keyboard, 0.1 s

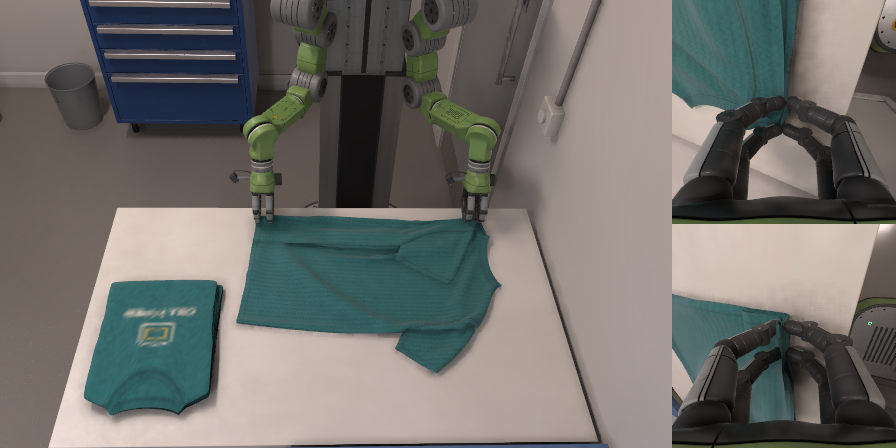R -166 1307 1170, 1 93 -38, -2 38 93, 1, tips 18 -10 145, 18 7 144, -18 8 145, -18 -8 145. L 429 1307 1185, 1 93 -38, -2 38 93, 0, tips 19 9 144, 18 -6 143, -18 -8 144, -18 6 144. Base. Camera 1336, 2 75 66, 100 -3 0

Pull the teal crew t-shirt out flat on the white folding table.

R> w1 i1 x1 thumb 0 -6 4 index 0 8 6 middle 0 7 6 ring 0 -7 6 L> w1 thumb 0 5 4 index 0 -8 7 middle 0 -7 7 ring 0 8 7
